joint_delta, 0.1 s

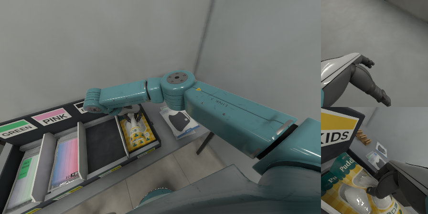R joints 88 -10 -100 62 71 -112 153, 480 -11 101, -1 0 -100, 13 -99 0, 6, tips 15 28 125, 21 48 125, 4 51 126. L joints 140 62 -24 134 69 -115 136, 207 298 752, 83 -50 24, -45 -86 -24, 96, tips 15 12 123, 21 -106 124, 4 -106 125. Torso joints 341. Base. Head -20 48. Camera 131 -27 555, 63 -23 -74, -34 -94 0

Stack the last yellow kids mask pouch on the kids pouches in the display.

R481496492487485516498496t501502499i500498499m500499499 L499501500501500500500500m500500500 B500500500 E500500
